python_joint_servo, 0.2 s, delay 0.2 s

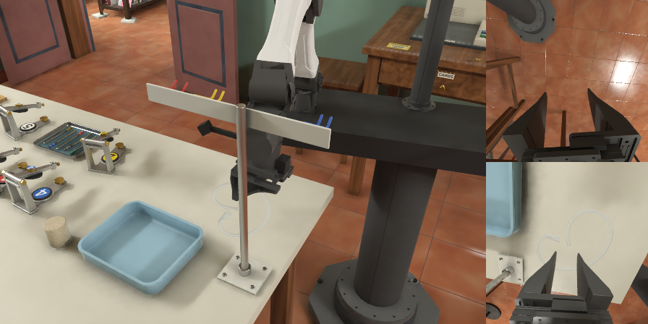R joints 1 30 95 50 96 -81, 458 -356 858, 8 -10 -99, -98 15 -9, 38. L joints 0 29 91 62 91 0, 398 299 880, -3 1 -100, 2 100 1, 75. Camera 1143 -117 1437, -78 -26 -57, -31 95 -2
right.servo_j([0.009, 0.519, 1.666, 0.879, 1.671, -1.414])
right.gripper.move(0.038)
left.servo_j([0.009, 0.499, 1.589, 1.082, 1.580, -0.007])
left.gripper.move(0.075)

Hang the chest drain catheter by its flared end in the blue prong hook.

right.servo_j([-0.019, 0.508, 1.739, 0.781, 1.702, -1.883])
